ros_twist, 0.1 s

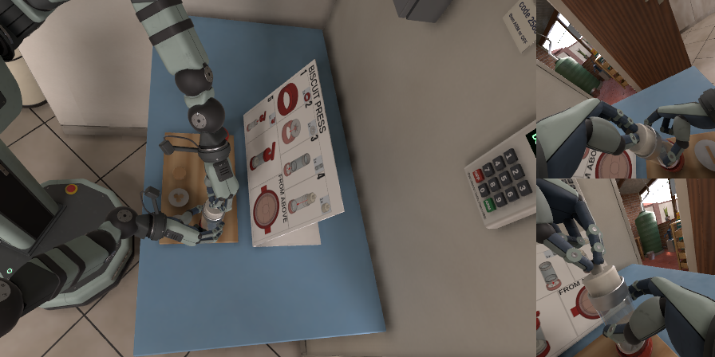R 572 86 92, 42 84 -34, 89 -45 0, 47, tips 13 9 105, 20 68 105, 5 69 105, -8 35 47. L 570 90 181, -2 -15 -99, -83 55 -7, 4, tips 12 -30 104, 20 -42 105, 5 -52 106, -9 -36 47. Base. Camera 650 -200 917, 1 48 -88, 91 35 20

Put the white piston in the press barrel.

right_twist: {linear: {x: 0.000, y: 0.000, z: 0.000}, angular: {x: 0.00, y: 0.00, z: 0.00}}
right_gripper: {position: 0.032}
right_thumb: {thumb_x: 0.000, thumb_y: 0.000, thumb_z: 0.000}
right_index: {index_x: 0.000, index_y: 0.000, index_z: 0.000}
right_middle: {middle_x: 0.000, middle_y: 0.000, middle_z: 0.000}
right_ring: {ring_x: 0.000, ring_y: 0.000, ring_z: 0.000}
left_twist: {linear: {x: 0.000, y: 0.000, z: 0.000}, angular: {x: 0.00, y: 0.00, z: 0.00}}
left_gripper: {position: 0.000}
left_thumb: {thumb_x: 0.000, thumb_y: 0.000, thumb_z: 0.000}
left_index: {index_x: -0.003, index_y: -0.010, index_z: 0.006}
left_middle: {middle_x: -0.002, middle_y: 0.013, middle_z: -0.012}
left_ring: {ring_x: 0.000, ring_y: 0.000, ring_z: 0.000}
cmd_vel: {linear: {x: 0.000, y: 0.000}, angular: {z: 0.00}}
